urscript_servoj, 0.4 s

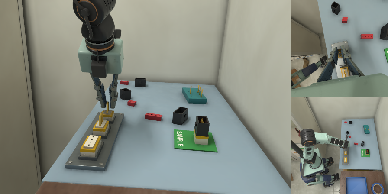R joints 26 14 23 131 39 34 -105, 423 92 65, 16 43 -89, 94 -35 0, 14. Torso joints 236. Base. Camera 306 -566 301, 31 90 -32, 95 -31 4
servoj([0.4541, 0.2392, 0.4058, 2.2807, 0.6740, 0.6019, -1.8381])
rq_move(229)
set_torso([0.236])
set_base([0.000, 0.000, 0.0000])

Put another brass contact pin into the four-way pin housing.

servoj([0.3937, 0.2305, 0.3942, 2.1356, 0.5941, 0.6891, -1.6468])
